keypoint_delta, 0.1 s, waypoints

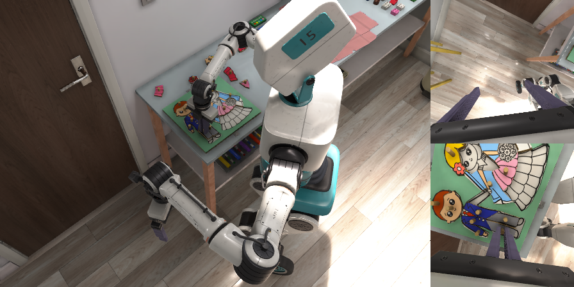R -74 1263 893, 0 100 0, 78 0 -63, 10. L -156 1038 410, 0 100 0, 28 0 96, 128. Base. Camera 1304, -2 84 54, 100 2 0

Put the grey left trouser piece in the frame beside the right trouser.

R500509500508500493492500506 L500501501 B500500500
